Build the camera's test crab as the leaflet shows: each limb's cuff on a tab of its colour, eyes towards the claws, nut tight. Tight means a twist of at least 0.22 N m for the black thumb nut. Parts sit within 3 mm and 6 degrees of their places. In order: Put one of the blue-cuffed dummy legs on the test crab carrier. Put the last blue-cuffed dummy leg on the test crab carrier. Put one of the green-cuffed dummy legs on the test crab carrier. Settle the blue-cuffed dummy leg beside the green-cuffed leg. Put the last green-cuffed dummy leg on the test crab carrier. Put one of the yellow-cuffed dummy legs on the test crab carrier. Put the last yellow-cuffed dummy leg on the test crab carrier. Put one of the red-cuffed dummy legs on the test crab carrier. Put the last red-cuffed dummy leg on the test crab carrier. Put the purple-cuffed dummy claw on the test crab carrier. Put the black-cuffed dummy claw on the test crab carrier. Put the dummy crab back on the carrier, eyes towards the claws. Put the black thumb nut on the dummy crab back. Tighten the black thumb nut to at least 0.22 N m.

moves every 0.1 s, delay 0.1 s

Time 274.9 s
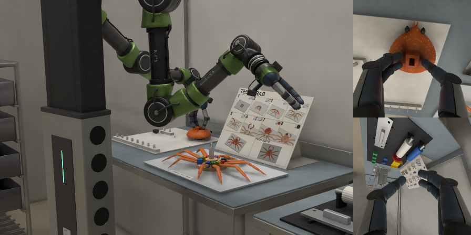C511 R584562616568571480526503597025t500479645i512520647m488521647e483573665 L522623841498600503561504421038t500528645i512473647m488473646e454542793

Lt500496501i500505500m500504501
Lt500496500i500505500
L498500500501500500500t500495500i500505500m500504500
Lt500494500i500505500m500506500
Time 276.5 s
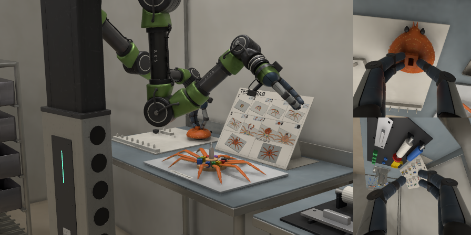C511 R584562616568571480526503597025t500479645i512520647m488521647e483573665 L522623841498600504561504421022t500517645i512478646m488478646e454543793

hold
hold
L498489500
L498478498
L499463492501500498500t500472485i500525490m500526490
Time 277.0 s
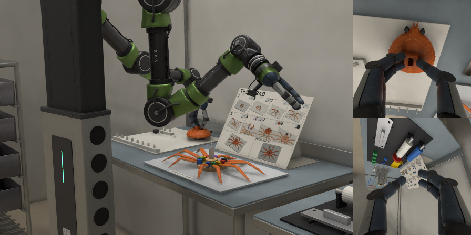C511 R584562616568571480526503597025t500479645i512520647m488521647e483573665 L522623841498600504561504421021t500516644i512478646m488478646e454543793

L499454482503500495500t500475487i500523491m500523491
L499453470507501489500t500474487m500524491
L499456460511501483500t500470483i500527489m500528488
L498462450514501476500
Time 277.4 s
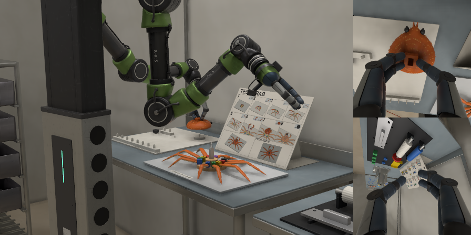C511 R584562616568571479526503597025t500479645i512520647m488521647e483573665 L522610837503600507561504421021t500516644i512478646m488478647e448552785

L498467442515501470500
L498473434515502466500
L498479430513502465500
L498485425508503468500
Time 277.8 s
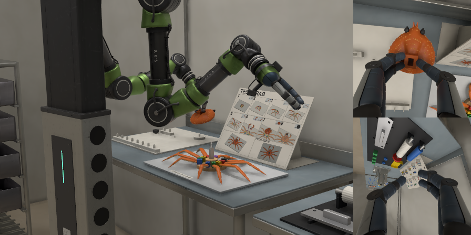C511 R584562616568571479526503597025t500479645i512520647m488521647e483573665 L523598819533591523561498420021t500516644i512478646m488478646e430567765

L499489422502503474500
L501493420496504483500
L502496420491505490500
L503498420488505497500
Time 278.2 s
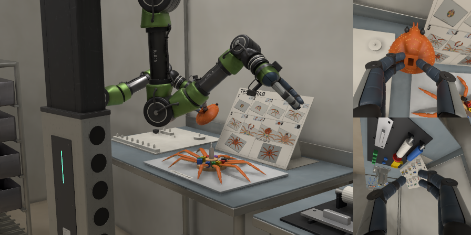C511 R584562616568570479526503597025t500479645i512520647m488521647e483573665 L524594794560575527555485418021t500516644i512478646m488478646e411573746

L502499420487505501500
L503498421487504510500
L503498424487504519500
L505497427489503528500
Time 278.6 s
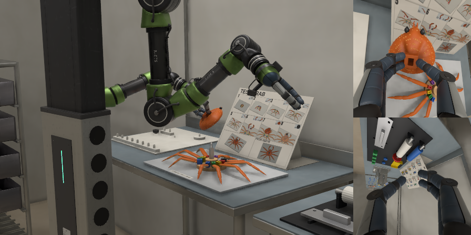C511 R584562616568571479526503597025t500479645i512520647m488521647e483573665 L526594767561578513551474418021t500516644i512478646m488478646e404573742

L506497428492502534500
L506498428495500538500
L506498427499499538500
L505500430501499532500
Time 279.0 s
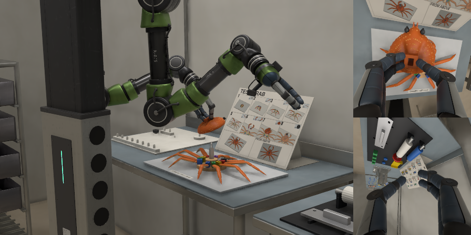C511 R584562616568570479526503597025t500479645i512520647m488521647e483573665 L527594742530595503557484419021t500516644i512478646m488478646e419572745

L503501436502500523500
L501506450501500513500
L499510466501500506500
L499509481500500502500
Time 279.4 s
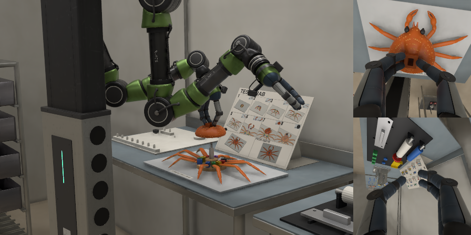C511 R585562616568571480526503597025t500479645i512520647m488521647e483573665 L529595720500600504559504420021t500516644i512478646m488478646e437568740

hold
L499501498
Lt500471484i500527488
hold
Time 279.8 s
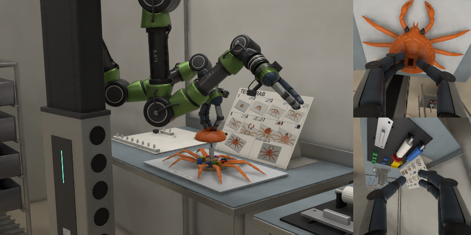C511 R584562616568571480526503597025t500479645i512520647m488521647e483573665 L529598715497600505559505420021t500516644i512478646m488478646e438567739

hold
L498499500
L498502500
L499504500501500500500
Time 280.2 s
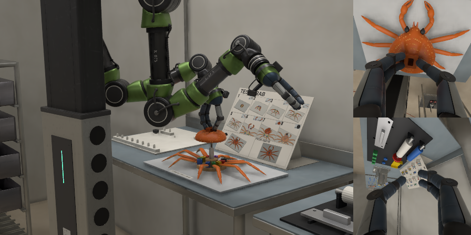C511 R584562616568571480526503597025t500479645i512520647m488521647e483573665 L529598715498600504559505420021t500516644i512478646m488478646e438568739

L499506499
L499506499
L499506499501499500500
L499506499
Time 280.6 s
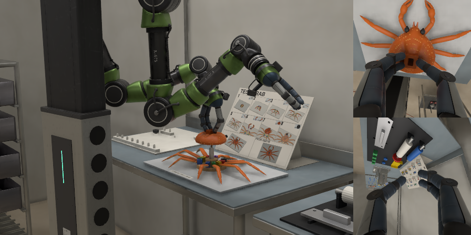C511 R584562616568571480526503597025t500479645i512520647m488521647e483573665 L529601715497600505559506420021t500516644i512478646m488478646e437568738

L499506499
L499506500501500500500
L498506500
L498505500
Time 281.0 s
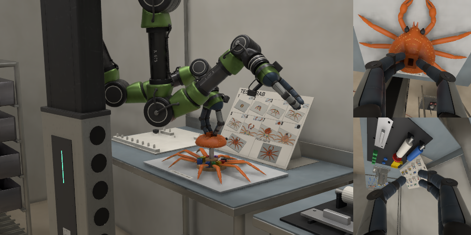C511 R584562616568571480526503597025t500479645i512520647m488521647e483573665 L529603715497600506560507420021t500516644i512478646m488478646e437568738

L498506500
L499506500
L499506500
L499506500
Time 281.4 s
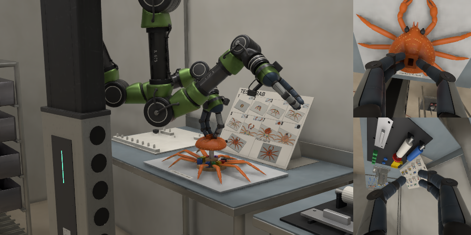C511 R584562616568571480526503597025t500479645i512520647m488521647e483573665 L529606715497600507560507420021t500516644i512478646m488478646e437568738

L498506500
L498506500
L498506500
L499506500
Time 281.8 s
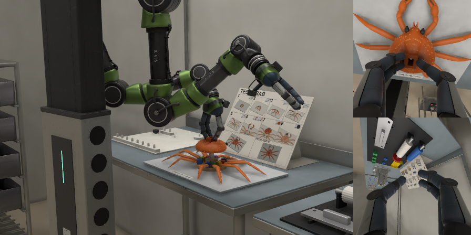C511 R584562616568571480526503597025t500479645i512520647m488521647e483573665 L529608715497600507560507420021t500516644i512478646m488478646e436568738

L499506500
L499506500
L498506500
L498506500
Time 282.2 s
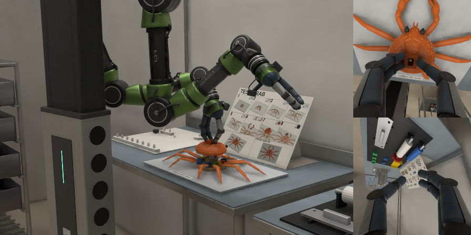C511 R584562616568571480526503597025t500479645i512520647m488521647e483573665 L529610715497600507560507420021t500516644i512478646m488478646e436568738

L498506500t500471485i500528488m500529487
L499506500
L499506500
L499506500
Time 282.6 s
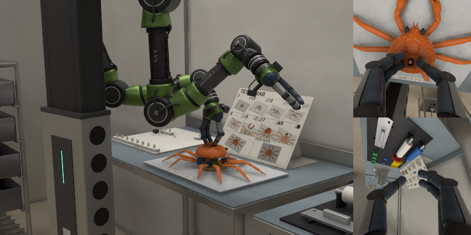C511 R584562616568571480526503597025t500479645i512520647m488521647e483573665 L529613715497600507560507420021t500516644i512478646m488478646e435568739

L499506500
L498506500
L499506500
L499505500
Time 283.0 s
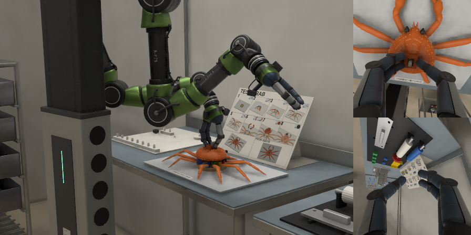C511 R584562616568571480526503597025t500479645i512520647m488521647e483573665 L529616715497600507560507420021t500516644i512478646m488478646e435568739

L499503500
hold
hold
L499500500t500477489i500523491m500524490
Lt500491496i500509497m500509497
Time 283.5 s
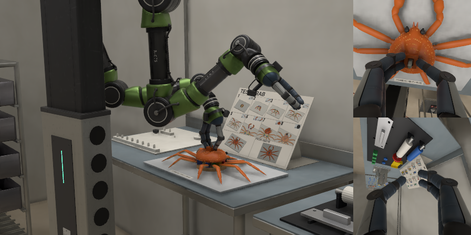C511 R584562616568571480526503597025t500479645i512520647m488521647e483573665 L529617715497600507560507420023t500517644i512478646m488477647e435568739

Lt500501500i500499500m500499500
Lt500502500i500498500m500498500
Lt500503500i500497500m500497500
Lt500504500i500497500m500497500
hold
L498500500t500504501i500499500m500499500
Lt500504501i500502500m500501500
Lt500504501
Lt500504501
Lm500501500
